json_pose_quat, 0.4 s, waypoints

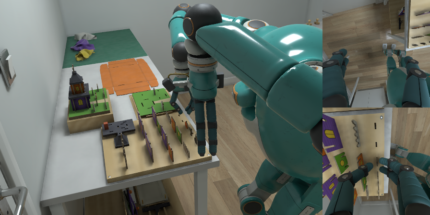R 352 -134 74, 0 0 -100, -97 -25 0, 13, tips 0 -16 145, 12 15 147, -12 14 147. L 329 308 271, 0 0 -100, 0 -100 0, 126, tips 0 75 145, 12 -74 147, -12 -74 147. Base. Camera 392 857 631, 4 -88 -48, -100 -1 -7
{"right": {"position": [0.352, -0.134, 0.074], "rotation": [0.001, -0.790, 0.613, 0.000], "gripper": 0.013, "thumb": [0.000, -0.016, 0.145], "index": [0.012, 0.015, 0.147], "middle": [-0.012, 0.014, 0.147]}, "left": {"position": [0.329, 0.308, 0.271], "rotation": [0.001, 1.000, 0.000, 0.000], "gripper": 0.126, "thumb": [0.000, 0.075, 0.145], "index": [0.012, -0.074, 0.147], "middle": [-0.012, -0.074, 0.147]}, "base": [0.000, 0.000, 0.000]}

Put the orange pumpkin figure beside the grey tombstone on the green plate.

{"right": {"position": [0.346, -0.120, 0.058], "rotation": [0.005, -0.790, 0.613, 0.001], "thumb": [0.000, -0.015, 0.146]}, "left": {"position": [0.329, 0.308, 0.272], "rotation": [0.001, 1.000, 0.000, 0.001]}}
